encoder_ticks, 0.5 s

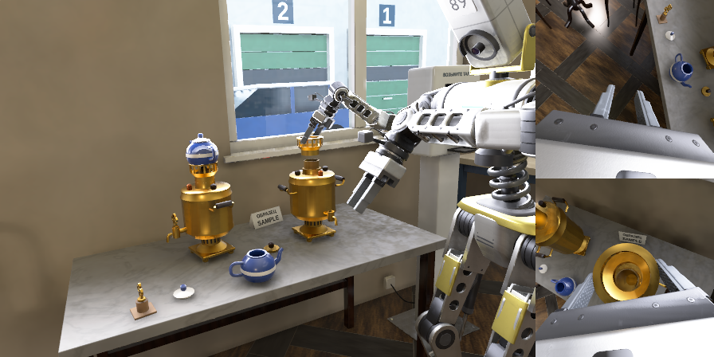R joints -13 70 39 118 -126 99 46, 379 -531 394, 44 -37 -82, -64 -77 0, 102. L joints 87 37 -92 120 -129 82 82, 473 88 315, 59 -5 -81, -9 -100 0, 36. Torso joints 454. Base. Camera 817 823 565, -19 -96 -22, -98 20 -6
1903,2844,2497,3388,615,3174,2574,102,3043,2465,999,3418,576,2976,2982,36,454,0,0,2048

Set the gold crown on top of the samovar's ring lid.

1904,2844,2481,3405,611,3176,2601,91,3043,2466,999,3419,576,2975,2982,36,454,0,0,2048
